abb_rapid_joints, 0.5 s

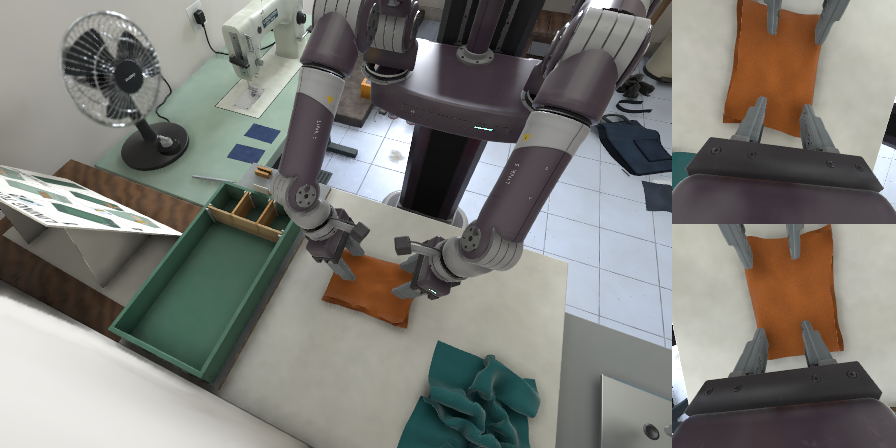R joints 1 35 44 54 -146 -52 -116, 531 -97 39, -2 44 -90, 100 5 0, 48. L joints -10 35 44 58 -143 -45 -105, 526 14 38, 1 -43 -90, -100 -4 0, 48. Torso joints 698. Base. Camera 814 15 657, -49 -25 -84, -39 92 -4
T_ROB_R: MoveAbsJ [0.7,35.5,44.2,54.5,-146.4,-52.4,-116.0], vmax, fine, tool0;
T_ROB_R: g_MoveTo 48.2;
T_ROB_L: MoveAbsJ [-9.6,34.5,43.6,57.5,-143.1,-45.1,-104.8], vmax, fine, tool0;
T_ROB_L: g_MoveTo 48.4;
Set_torso [697.8];
Set_base [0.0,0.0,0.0];

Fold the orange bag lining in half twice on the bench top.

T_ROB_R: MoveAbsJ [0.6,39.1,44.1,52.4,-145.9,-51.0,-117.2], vmax, fine, tool0;
T_ROB_L: MoveAbsJ [-9.8,37.1,44.5,56.2,-141.5,-42.5,-106.4], vmax, fine, tool0;
